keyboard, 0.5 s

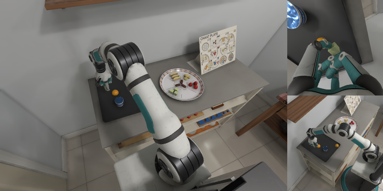R -265 721 645, 0 100 0, -47 0 88, 17, tips 0 -28 147, -20 7 92, 7 8 148, -6 9 147, 13 4 120. Base. Camera 1639, 0 79 61, 100 0 0

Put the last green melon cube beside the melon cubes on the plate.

> d108 r16 s1 q5 x15
